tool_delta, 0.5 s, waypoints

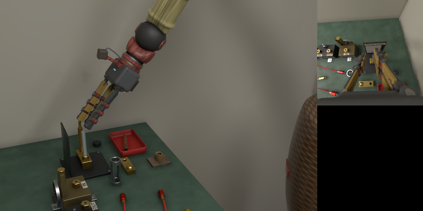R -181 492 979, -59 76 -26, -39 1 92, 25. Camera 654, 1 42 91, 100 -1 0

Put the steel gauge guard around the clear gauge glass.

R448411487500500500518
